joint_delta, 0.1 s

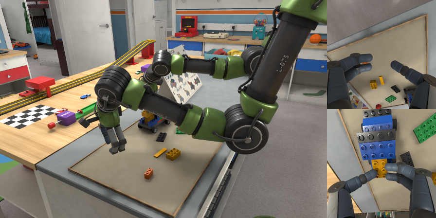R joints -38 37 59 -26 -60 -141, 639 158 100, 6 0 -100, -99 -9 -6, 15, tips 0 -18 129, 12 15 131, -12 15 131. L joints 35 10 105 29 -86 137, 501 450 120, 0 0 -100, 97 -23 0, 36, tips 0 27 130, 12 -26 130, -12 -27 131. Torso joints 616. Base. Camera -46 802 533, 62 -67 -41, -74 -67 -3

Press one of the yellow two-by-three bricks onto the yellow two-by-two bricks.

R500500498500502501485t500503499i500499500m500498498 L500500500500500500501t500500499i500500500m500500500 B500500500
